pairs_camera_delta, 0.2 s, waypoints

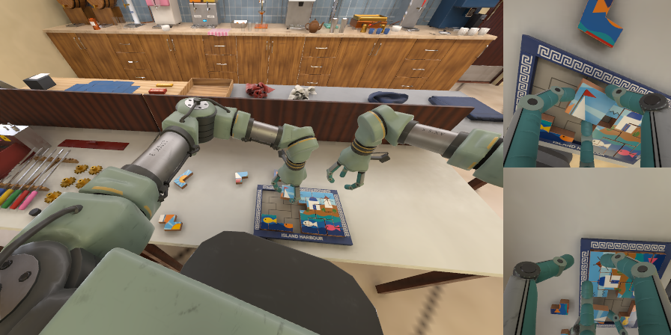R 326 45 612, 0 67 75, -53 63 -57, 43, tips 0 -29 146, 26 15 147, -25 15 147. L 135 89 637, 0 67 74, 67 -55 49, 53, tips 0 37 146, 23 -14 145, -34 -20 146. Base. Head 19 48. Camera 587, 0 -66 -75

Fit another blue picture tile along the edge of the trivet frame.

R: position x=+14 y=-5 z=+4 rotation rx=+0.1 ry=+13.0 rz=+14.3 grip=+1 thumb thumb_x=+0 thumb_y=+0 thumb_z=+0 index index_x=-1 index_y=+0 index_z=+0 middle middle_x=+0 middle_y=+0 middle_z=+0 | L: position x=+15 y=+6 z=-1 rotation rx=+0.3 ry=-4.3 rz=-5.2 grip=-14 thumb thumb_x=+0 thumb_y=-11 thumb_z=-3 index index_x=-13 index_y=+6 index_z=-5 middle middle_x=+15 middle_y=+10 middle_z=-4 | base forward=+0 left=+0 turn_left=+0.0
